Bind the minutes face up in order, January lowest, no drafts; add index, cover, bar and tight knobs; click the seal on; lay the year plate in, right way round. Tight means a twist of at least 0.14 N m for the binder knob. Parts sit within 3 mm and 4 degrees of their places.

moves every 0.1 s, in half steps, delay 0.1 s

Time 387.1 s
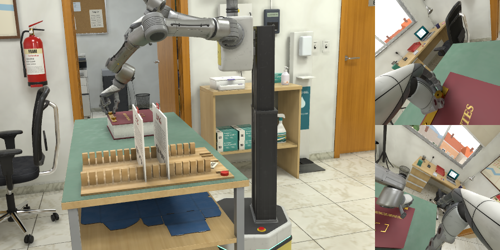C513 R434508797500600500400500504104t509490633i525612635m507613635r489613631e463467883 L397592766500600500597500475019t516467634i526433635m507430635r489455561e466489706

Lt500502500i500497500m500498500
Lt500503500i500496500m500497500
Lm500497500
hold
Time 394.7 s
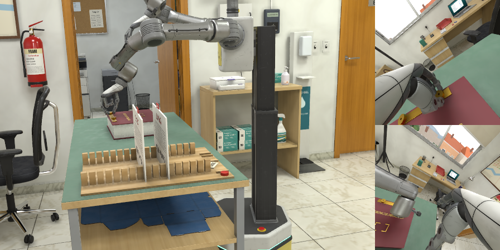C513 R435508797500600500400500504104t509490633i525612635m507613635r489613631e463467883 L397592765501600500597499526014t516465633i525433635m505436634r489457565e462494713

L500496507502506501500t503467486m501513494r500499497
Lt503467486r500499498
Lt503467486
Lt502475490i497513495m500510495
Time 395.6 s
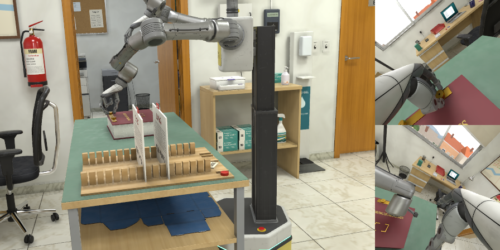C513 R434508797500600500400500504104t509490633i525612635m507613635r489613631e463467883 L396592765500600500598500521019t516468634i526432635m506434635r489455561e464494710

Lt500501499i500497500m500499499
Lt499506500i500493500m500494499r500501503
Lt499508500i500493500m501491499r500501506
Lt499505501m501492500r500501506
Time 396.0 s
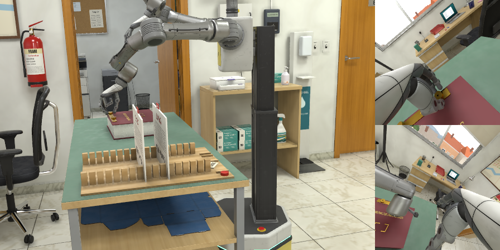C513 R434508798500600500400500504104t509490633i525612635m507613635r489613631e463467883 L396592766500600500598500521024t515469633i526429635m506431635r489455562e463494710

L502492501i500499501m501497501r500501506
L502464501r500500504
L504432501500498500500t500501500i500499500m500499500r500500503
L522414493500486500500
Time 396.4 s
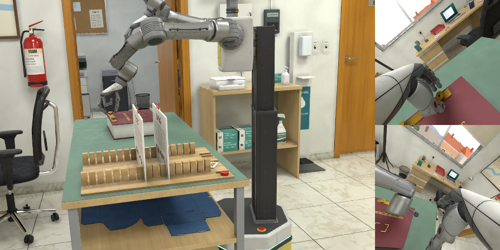C513 R434508797500600500400500504104t509490633i525612635m507613635r489613631e463467883 L396589766500600500598500521035t514475634i526424636m507424635r489457570e464492709

L541418479500468500500r500500501
L568452464498442499500t500501500
L590486450499422497500
L599502444499414497500e501502496
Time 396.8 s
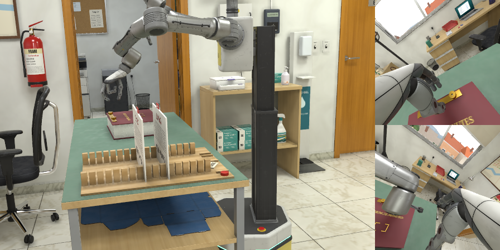C513 R435508797500600500400500504104t509490633i525612635m507613635r489613631e463467883 L404574761499600501590500544037t514476634i526423635m507422635r489456571e467482705

L601504443498412499500e499506497
L603506442497412498500e502514494
L604506443498412496500e507520486
L601504443498412496500
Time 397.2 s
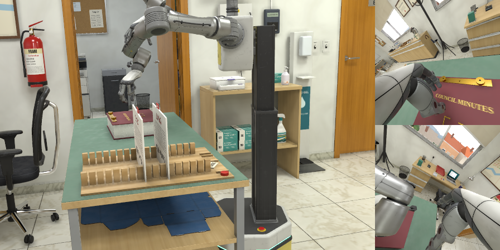C513 R434508797500600500400500504104t509490633i525612635m507613635r489613631e463467883 L426575748498600501545499589037t514476634i526423635m507422635r489456571e469483702

L601504443498412496500
L603504442498412496500
L601504440498412496500
L598504438499412497500
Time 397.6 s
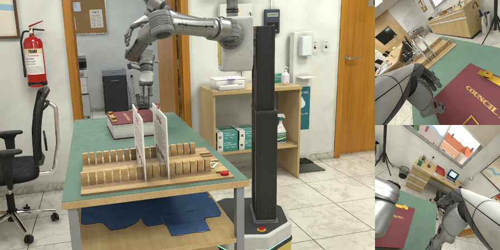C513 R434508797500600500400500504104t509490633i525612635m507613635r489613631e463467883 L447576736499600501482499598037t514476634i526423635m507422635r489456571e475487693

L595504434499410497500
L590504428499412497500
L584502422499412497500e589490430
L579500416501410498500
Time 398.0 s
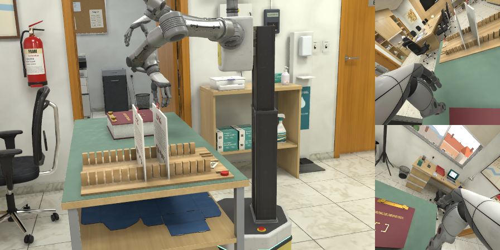C513 R435508797500600500400500504104t509490633i525612635m507613635r489613631e463467883 L467577721499600500426499567037t514476634i526423635m507422635r489456571e490489678

L574500412501412498500
L572500409501412498500
L568498406501412498500
L566498407500412500500
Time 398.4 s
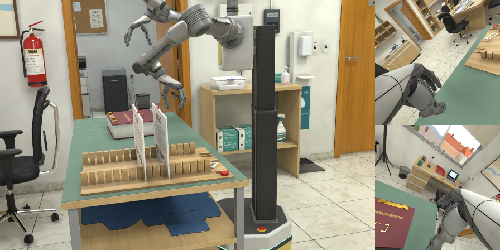C513 R435508797500600500400500504104t509490633i525612635m507613635r489613631e463466883 L483577702500600500400500507037t514476634i526423635m507422635r489456571e514484664

L568498406500412500500
L568498406500414500500
L566498407500414500500
L564500406500414500500
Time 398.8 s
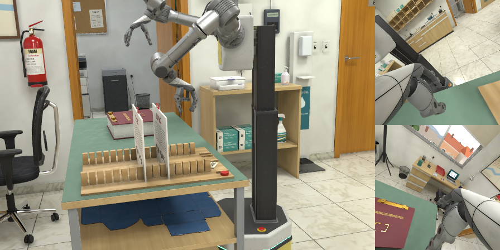C513 R435508797500600500400500504104t509490633i525612635m507613635r489613631e463466883 L497577682500600500417500444037t514476634i526423635m507422635r489456571e539475660

L560502405500414500500e563474507
L553504401499414502500
L545508398499414502500
L539512396499414502500
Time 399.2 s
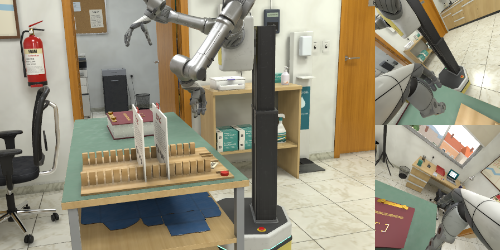C513 R435508797500600500400500504104t509490633i525612635m507613635r489613631e463467883 L509578661501600501469501405037t514476634i526423635m507422635r489456571e553469661

L532516396499414502500
L526518394497414501500
L521520394497414501500
L521520391496414502500
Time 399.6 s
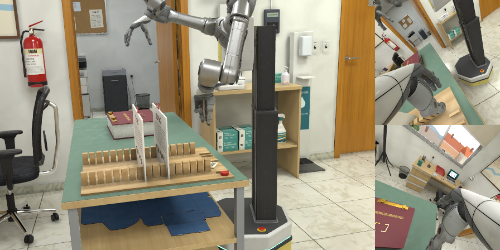C513 R435508797500600500400500504104t509490633i525612635m507613635r489613631e463467883 L516581637501600502533501406037t514476634i526423635m507422635r489456571e554470661

L521522391496414502500
L521522394496414499500
L520522393496414499500e486548488
L520522393497414501500
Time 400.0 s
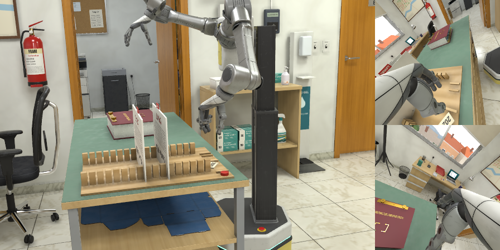C513 R435508797500600500400500504104t509490633i525612635m507613635r489613631e463467883 L521585613501600502584500445037t514476634i526423635m507422635r489456571e550477659

L521524394497414501500
L518522399496416499500
L518524406496422499500
L512532429496440499500
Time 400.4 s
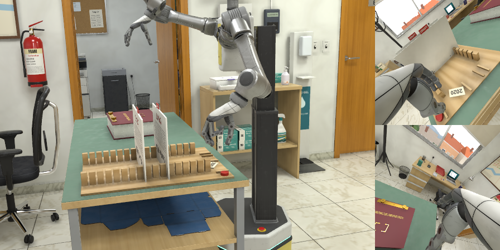C513 R435508797500600500400500504104t509490633i525612635m507613635r489613631e463467883 L525589589500600502600500506037t514476634i526423635m507422635r489456571e548488657

L508542452496458499500
L503540478497478501500
L502532497497492501500
L501520506
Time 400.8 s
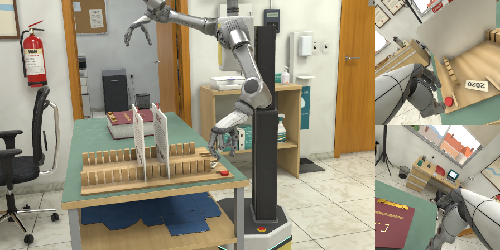C513 R434508797500600500400500504104t509490633i525612635m507613635r489613631e463467884 L527596576500600501592500539037t514476634i526423635m507422635r489456571e547499656

hold
hold
L499498504
hold
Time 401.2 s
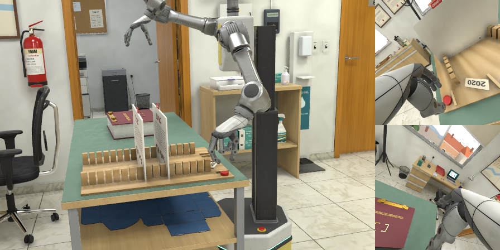C513 R435508797500600500400500504104t509490633i525612635m507613635r489613631e463467884 L527599577500600500592500539037t514476634i526423635m507422635r489456571e547501656

hold
L501498503
hold
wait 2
L501520503500510500500
